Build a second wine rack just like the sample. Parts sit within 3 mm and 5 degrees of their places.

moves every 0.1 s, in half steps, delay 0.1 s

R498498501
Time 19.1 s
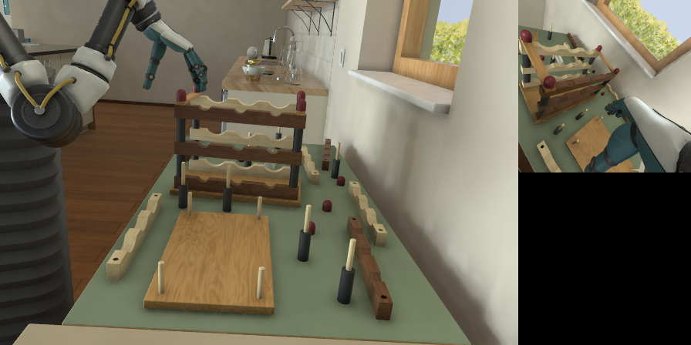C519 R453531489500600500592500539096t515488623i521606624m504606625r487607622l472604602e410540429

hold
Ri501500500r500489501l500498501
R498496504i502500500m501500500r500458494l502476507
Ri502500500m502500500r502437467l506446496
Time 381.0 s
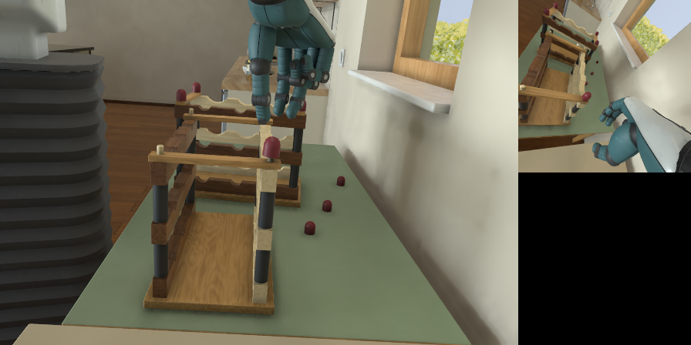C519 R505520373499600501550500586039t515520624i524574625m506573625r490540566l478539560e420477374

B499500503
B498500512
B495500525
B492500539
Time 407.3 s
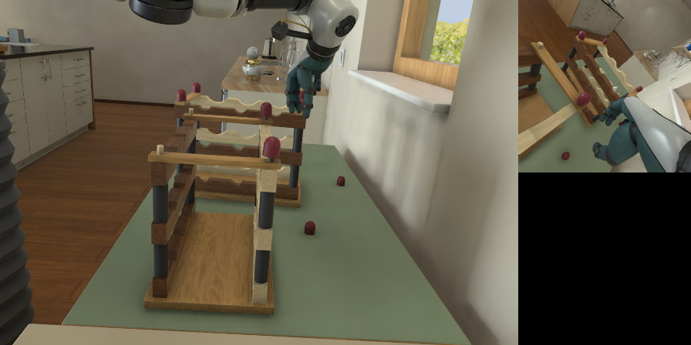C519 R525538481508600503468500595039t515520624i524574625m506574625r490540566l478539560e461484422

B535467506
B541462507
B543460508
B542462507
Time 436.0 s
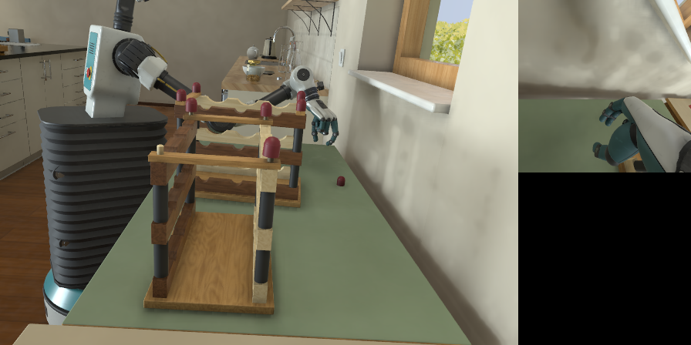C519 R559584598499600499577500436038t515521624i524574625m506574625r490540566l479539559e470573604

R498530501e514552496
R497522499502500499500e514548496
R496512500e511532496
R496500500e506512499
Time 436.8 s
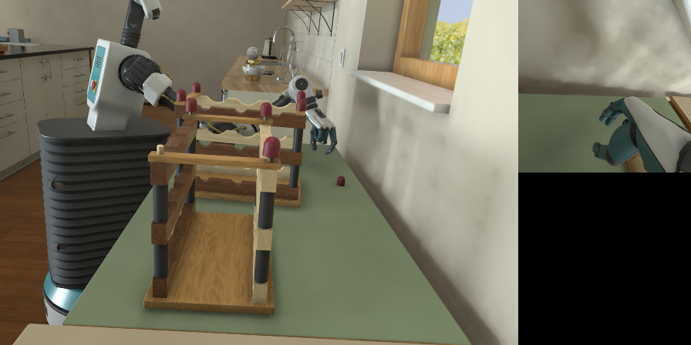C519 R559591598500600500577500436038t515521624i524574625m506574625r490540566l479539559e473585603

hold
R509502483500506500500
R523506461500514500500
R538510435500524500500
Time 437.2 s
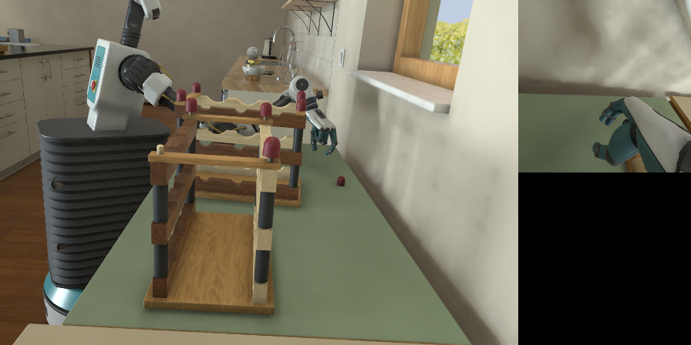C519 R560591598499600500576500435038t515520624i524574625m506574625r490540566l479539559e473585603

R544512418499530498500
R545510411499532498500
R538510415499530498500
R529508427499526498500
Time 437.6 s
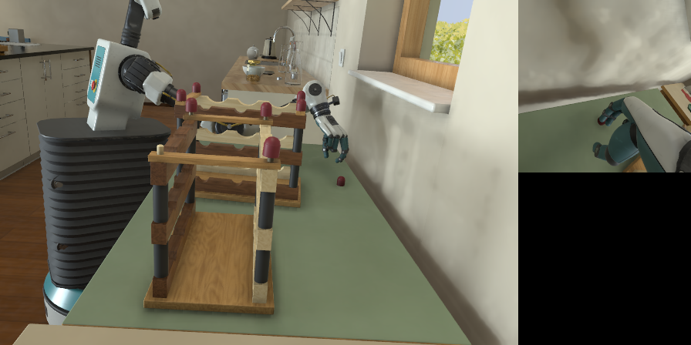C519 R568594583499600500563501422038t515520624i524574625m506574625r490540566l479539559e478576601

R518506445499520498500
R511502463499512498500
R502502480499506498500
hold
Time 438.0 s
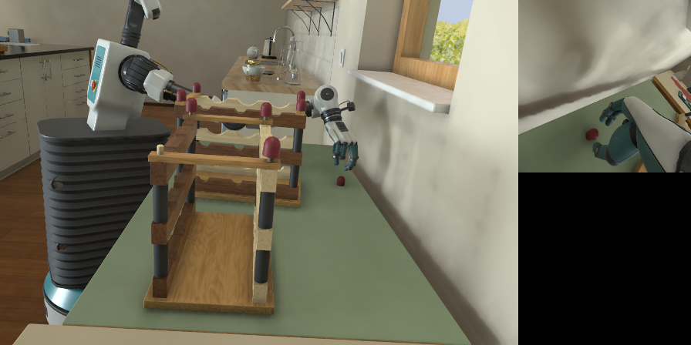C519 R573596571499600500552500414038t515520624i524574625m506574625r490540566l479539559e482567600

R496498498
hold
hold
hold
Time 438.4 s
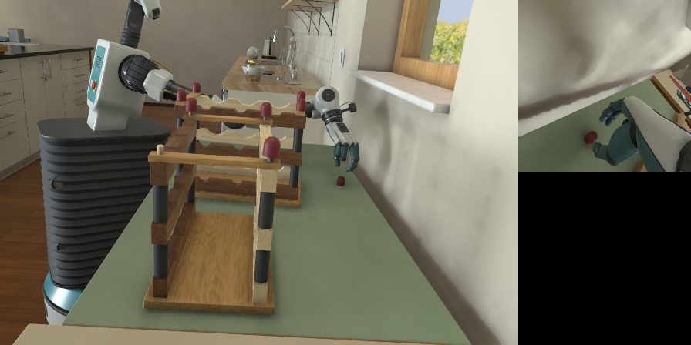C519 R574596570500600500551500414038t515520624i524574625m506574625r490540566l479539559e482566600

hold
hold
R494496501
R493496500
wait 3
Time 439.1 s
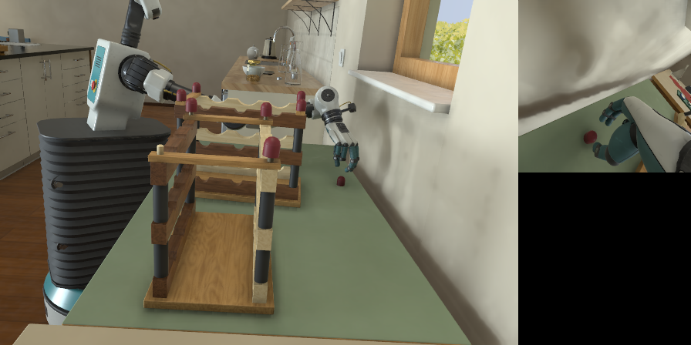C519 R573596570500600500551500414038t515520624i524574625m506574625r490540566l479539559e482567600

R496510500500502500500
R493526500
R493540500
R494542501
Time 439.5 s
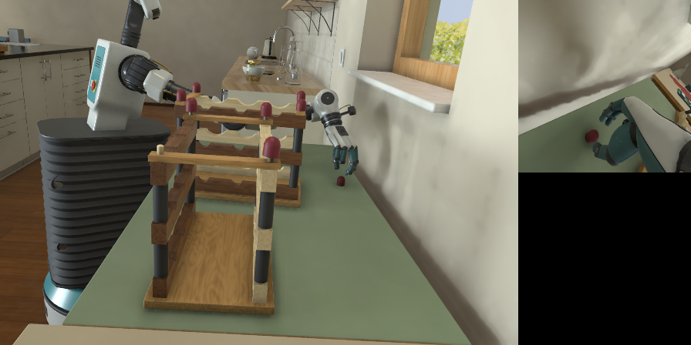C519 R573600570500600500550500413038t515520624i524574625m506574625r490540566l479539559e482568600

R496536500
R496528500
R496518500
R497510502
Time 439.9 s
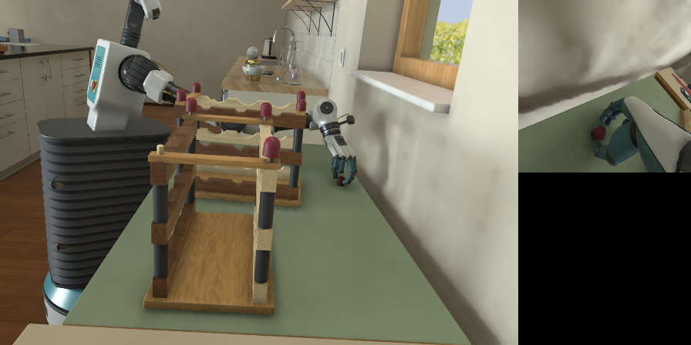C519 R573607570500600500550500413038t515520624i524574625m506574625r490540566l479539559e480571599

hold
hold
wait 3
R493494500
hold
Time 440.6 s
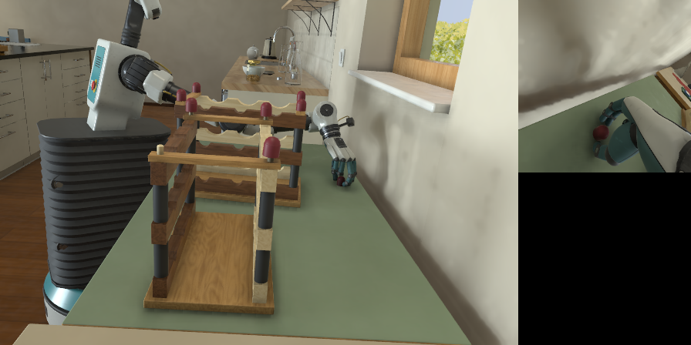C519 R573608570500600500550500413038t515520624i524574625m506574625r490540566l479539559e480571600

hold
hold
Rt500504500i500495500m500495500
hold
Rt500504500i500495500m500495500
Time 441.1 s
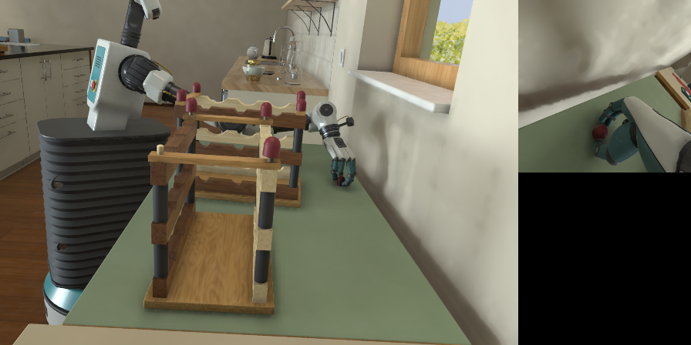C519 R573608570500600500550500413034t515522624i524571625m506571625r490540566l479539559e480572599

Rt500504500i500495500m500495500
Ri500495500m500495500
Rt500503500i500495500m500495500
Rt500504500i500494500m500495500
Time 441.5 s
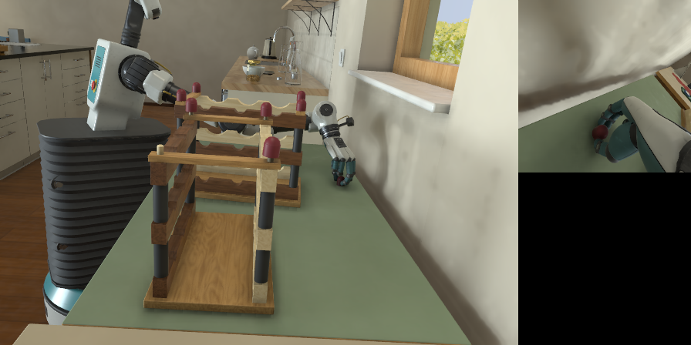C519 R573608570500600500550500413023t515526624i524565626m506565625r490540566l479539559e480572599

Rt500499500i500499500m500495500
Rm500495500
Rt501506499i499496499m500499499
Rt501515497i499492498m500497498r500500497l500500498
